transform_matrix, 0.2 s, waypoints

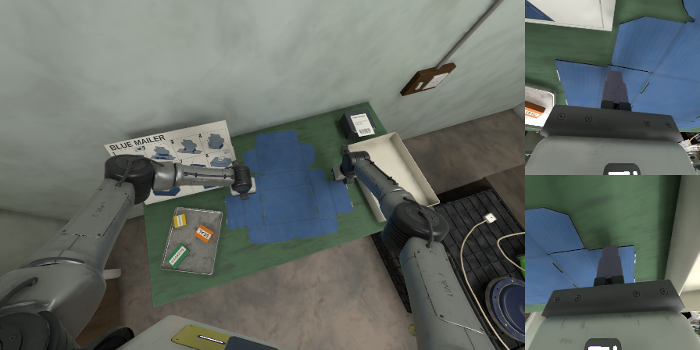R 596 -242 36, 0 0 -100, 37 -93 0, 0. L 439 142 36, 0 0 -100, 38 -93 0, 0. Base. Head 13 69. Camera 214 13 883, 35 8 -93, 23 -97 0
right matrix: 0.927 0.375 -0.003 0.596 0.375 -0.927 0.000 -0.242 -0.003 -0.001 -1.000 0.036; gripper: 0.000
left matrix: 0.927 0.376 0.000 0.439 0.376 -0.927 -0.005 0.142 -0.002 0.004 -1.000 0.036; gripper: 0.000
base: 0.000 0.000 0.000
head: 0.230 1.200

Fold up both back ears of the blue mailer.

right matrix: 0.934 0.359 -0.003 0.571 0.359 -0.934 0.000 -0.240 -0.003 -0.001 -1.000 0.020
left matrix: 0.933 0.360 -0.001 0.430 0.360 -0.933 -0.005 0.128 -0.002 0.004 -1.000 0.020
